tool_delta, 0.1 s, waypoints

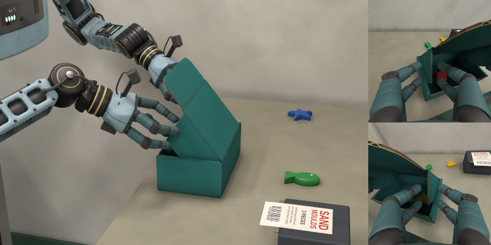R -36 430 1000, 88 47 10, 4 13 -99, 30, tips 19 -23 131, 19 23 131, -19 23 131, -19 -23 131. L 22 430 1200, 69 47 -55, -55 -13 -82, 29, tips 19 23 131, 19 -23 131, -19 -23 131, -19 22 131. Base. Camera 1346, 0 38 92, 100 1 0

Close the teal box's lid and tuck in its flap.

R500498495500500500501t500501500i500500500m500499500r500500500 L500502495500501501501t500500500i500500500m500500500r500500500 B489500500
